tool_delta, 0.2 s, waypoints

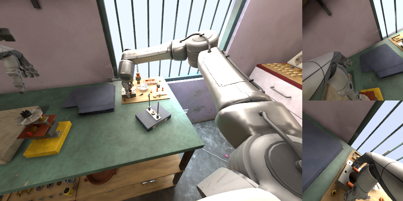R -156 453 613, 0 100 2, -20 -2 98, 78, tips 11 4 134, 26 98 136, 7 98 135, -11 44 71. L -445 220 363, 0 100 0, 46 0 -89, 104, tips 9 10 133, 25 -112 135, 6 -113 135, -11 -113 131. Base. Head -27 41. Camera 496, 0 65 76, 100 0 0

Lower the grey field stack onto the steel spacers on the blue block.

R500500500500500500499t500501500i500499500m500498500r500500500 L500500500500500500500
